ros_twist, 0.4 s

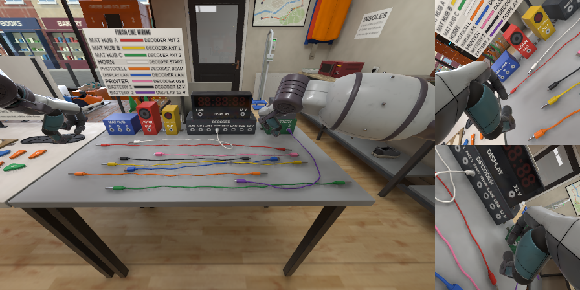R 839 -239 97, 21 -37 -91, 96 27 12, 6, tips 24 39 133, 26 78 136, 9 54 93. L 700 496 149, 10 26 -96, -100 1 -10, 5, tips 24 -40 133, 26 -77 135, 9 -54 93. Base. Head 0 33. Camera 267 0 396, 84 0 -55, 0 -100 0

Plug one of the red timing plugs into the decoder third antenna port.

right_twist: {linear: {x: -0.022, y: -0.110, z: -0.037}, angular: {x: 0.07, y: 0.03, z: -0.72}}
right_gripper: {position: 0.006}
right_thumb: {thumb_x: 0.000, thumb_y: 0.000, thumb_z: 0.000}
right_index: {index_x: 0.000, index_y: 0.000, index_z: 0.000}
right_middle: {middle_x: 0.000, middle_y: 0.000, middle_z: 0.000}
left_twist: {linear: {x: 0.000, y: 0.000, z: 0.000}, angular: {x: 0.00, y: 0.00, z: 0.00}}
left_gripper: {position: 0.006}
left_thumb: {thumb_x: 0.000, thumb_y: 0.000, thumb_z: 0.000}
left_index: {index_x: 0.000, index_y: 0.000, index_z: 0.000}
left_middle: {middle_x: 0.000, middle_y: 0.000, middle_z: 0.000}
cmd_vel: {linear: {x: 0.000, y: 0.000}, angular: {z: 0.000}}
head: {pan: 0.00, tilt: 0.00}
